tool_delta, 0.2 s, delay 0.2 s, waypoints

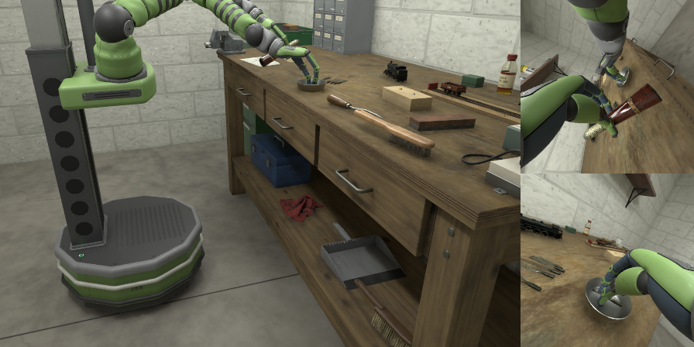R 173 304 1447, 45 89 -8, 77 -42 -49, 3, tips 16 31 147, 23 49 144, 6 49 145. L 84 221 1663, 60 80 1, -34 25 91, 23, tips 15 -24 147, 23 -62 144, 6 -62 144. Camera 1230, -1 41 91, 100 1 0

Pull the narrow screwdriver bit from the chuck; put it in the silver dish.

R500500500500500500508t500496500i500504500m500504500 L500499499499500499485t502478499i498517493m500509496
